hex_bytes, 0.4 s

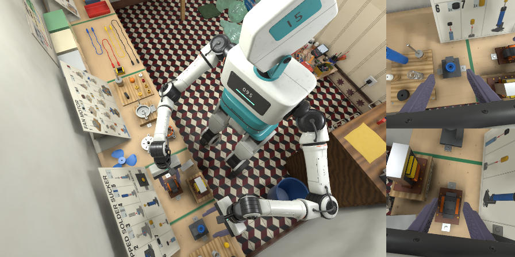R -44 1026 170, 19 91 -37, -88 0 -47, 61. L 127 946 -7, -38 90 -20, -47 0 88, 76. Camera 1887, 5 91 41, 100 -6 0

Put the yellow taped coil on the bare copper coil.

8C37E937572C8279E986D81065768B800800800673
